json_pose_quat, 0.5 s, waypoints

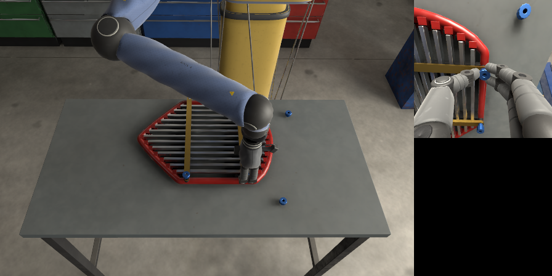R 715 -91 920, 1 0 -100, 100 0 1, 9, tips 0 -17 176, 15 14 177, -15 16 177. Base. Camera 1266 -232 1881, -59 1 -81, -1 100 1
{"arm": {"position": [0.715, -0.091, 0.920], "rotation": [0.001, 0.705, 0.709, 0.004], "gripper": 0.009, "thumb": [0.000, -0.017, 0.176], "index": [0.015, 0.014, 0.177], "middle": [-0.015, 0.016, 0.177]}, "base": [0.000, 0.000, 0.000]}

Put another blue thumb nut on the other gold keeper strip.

{"arm": {"position": [0.714, -0.092, 0.921], "rotation": [0.004, 0.689, 0.725, 0.001], "gripper": 0.014, "thumb": [0.000, -0.020, 0.176], "index": [0.015, 0.017, 0.178], "middle": [-0.015, 0.019, 0.178]}}
